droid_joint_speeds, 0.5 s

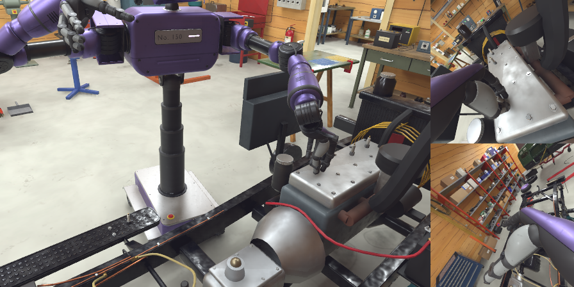R joints 74 75 -22 145 57 -98 148, 623 -459 1492, 85 46 -27, 43 -89 -14, 168, tips 26 -19 216, 37 182 218, 7 183 219, -22 184 213, -49 181 180. L joints 91 12 -108 47 77 -104 140, 920 361 897, 0 1 -100, 28 -96 0, 14, tips 26 -61 217, 37 -100 219, 6 -103 220, -22 -96 213, -48 -100 191. Torso joints 493. Camera 1799 -674 1677, -77 43 -47, 46 88 5

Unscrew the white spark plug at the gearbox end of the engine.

[0.00, -0.01, 0.00, 0.00, 0.00, -0.01, 0.00, 0.00, 0.000, 0.000, 0.000, 0.000, 0.000, 0.000, 0.000, 0.000, 0.000, 0.000, 0.000, 0.000, 0.000, 0.000, 0.000, 0.17, 0.40, -0.16, 0.92, -0.38, 0.53, -0.61, 0.85, 0.000, 0.009, 0.001, 0.000, -0.010, 0.001, 0.000, -0.009, -0.001, 0.000, -0.021, 0.000, 0.000, -0.021, 0.000, 0.000]
